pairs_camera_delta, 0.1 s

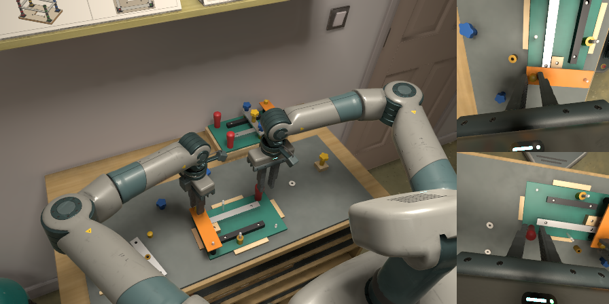R 118 106 1128, -3 69 72, -91 28 -30, 27. L -97 171 1114, -3 69 72, 60 59 -54, 25. Base. Camera 1014, 3 -69 -72

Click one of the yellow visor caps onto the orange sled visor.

R: position x=+0 y=+0 z=+0 rotation rx=+0.1 ry=+0.0 rz=+0.0 | L: position x=-1 y=-8 z=-11 rotation rx=-0.1 ry=+0.7 rz=+0.7 grip=+6 | base forward=+0 left=+0 turn_left=+0.0
